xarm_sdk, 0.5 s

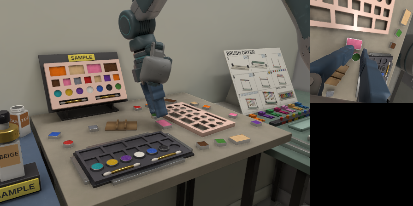R 476 -251 51, -31 -4 -95, -81 54 24, 21. Base. Camera 132 315 291, 51 -80 -31, -84 -55 2
arm.set_servo_cartesian([476.3, -251.5, 51.2, 165.9, -11.4, -120.8])
arm.set_gripper_position(201)
base.move(0.0, 0.0, 0.0)

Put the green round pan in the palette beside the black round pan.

arm.set_servo_cartesian([391.6, -188.9, 44.1, 165.4, -11.3, -113.3])
arm.set_gripper_position(156)
base.move(0.0, -0.1, 0.0)
